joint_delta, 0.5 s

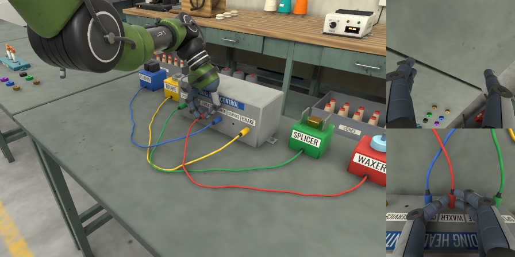R joints 3 18 67 -38 -92 -77, 559 -310 920, 3 1 -100, 25 97 2, 7, tips 0 -10 144, 12 14 147, -12 14 146. L joints -3 48 28 2 -116 3, 635 188 989, 0 0 -100, -100 0 0, 126, tips 0 75 145, 12 -74 147, -12 -74 147. Torso joints 816. Base. Camera -90 -527 1304, 79 31 -54, 34 -94 -3

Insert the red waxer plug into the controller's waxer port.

R500497507498502503493t500521488i500480491m500481491 L500506487500506500500 B500500500
